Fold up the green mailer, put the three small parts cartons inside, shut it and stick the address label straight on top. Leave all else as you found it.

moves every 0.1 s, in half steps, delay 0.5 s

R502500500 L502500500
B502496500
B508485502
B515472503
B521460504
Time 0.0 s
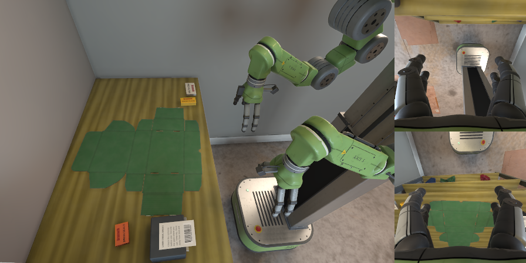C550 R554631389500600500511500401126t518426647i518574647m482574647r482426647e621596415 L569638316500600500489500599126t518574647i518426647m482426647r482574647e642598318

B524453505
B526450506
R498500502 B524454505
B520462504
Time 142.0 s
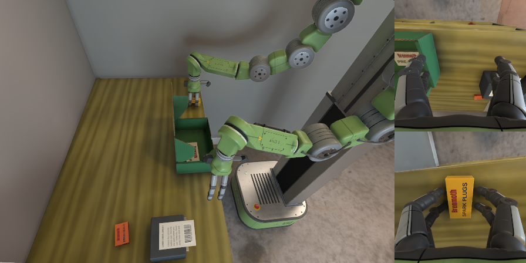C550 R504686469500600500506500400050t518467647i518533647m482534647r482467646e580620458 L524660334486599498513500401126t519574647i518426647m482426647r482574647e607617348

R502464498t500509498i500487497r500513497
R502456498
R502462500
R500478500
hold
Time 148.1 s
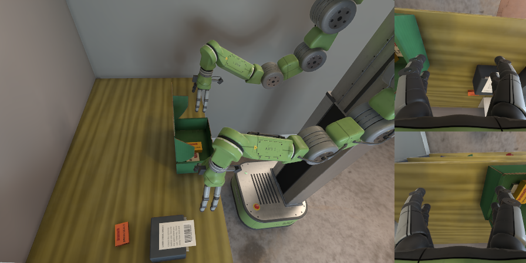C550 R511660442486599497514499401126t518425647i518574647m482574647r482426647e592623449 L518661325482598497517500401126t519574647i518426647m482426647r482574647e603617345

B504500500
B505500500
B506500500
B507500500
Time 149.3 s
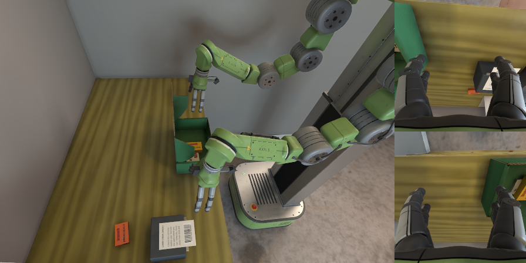C550 R505660441486599498514500401126t518425647i518574647m482574647r482426647e587623448 L512661324482598497517500401126t519574647i518426647m482426647r482574647e597617344

B510500500
B510500500
B509500500
B508500501
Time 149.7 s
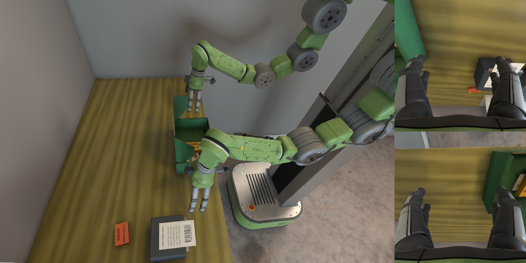C550 R501660440486599498514500401126t518425647i518574647m482574647r482426647e582623447 L507661324482598497517500401126t519574647i518426647m482426647r482574647e592617343

B507500501
B505500500
B504500499
B503500500
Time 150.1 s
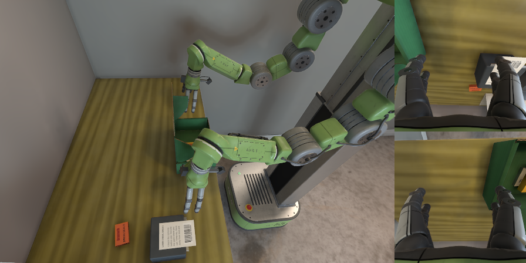C550 R497660439486599498514500401126t518425647i518574647m482574647r482426647e578623446 L503662323482598497517500401126t519574647i518426647m482426647r482574647e588617343

hold
hold
hold
B501500500
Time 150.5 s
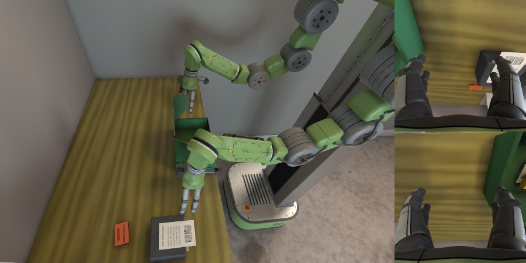C550 R494660439486599498514500401126t518425647i518574647m482574647r482426647e576623446 L501662323482598497517500401126t519574647i518426647m482426647r482574647e586617342

hold
B502500500
hold
B502500500
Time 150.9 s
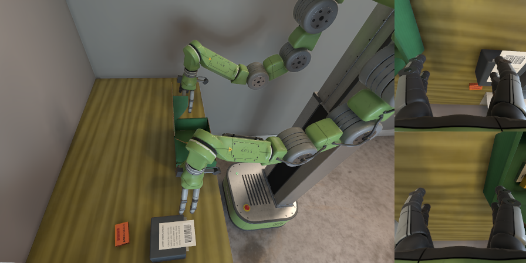C550 R494660439486599498514500401126t518425647i518574647m482574647r482426647e575623446 L501661323482598497517500401126t519574647i518426647m482426647r482574647e586617342

B503500500
B503500500
B503500500
B503500500
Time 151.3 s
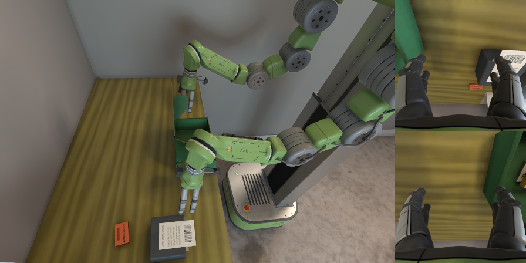C550 R493660439486599498514500401126t518425647i518574647m482574647r482426647e574623446 L500661323482598497517500401126t519574647i518426647m482426647r482574647e585617342

B504500500
B504500500
B504500500
B504500500
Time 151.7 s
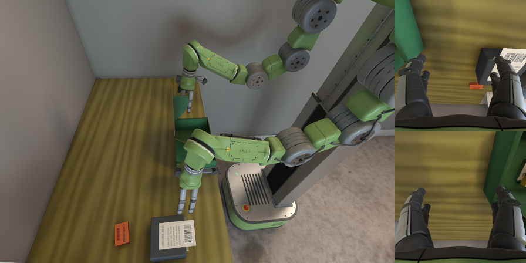C550 R492660439486599498514500401126t518425647i518574647m482574647r482426647e573623446 L499662322482598497517500401126t519574647i518426647m482426647r482574647e584617342

B505500500
B505500500
B505500500
B505500500
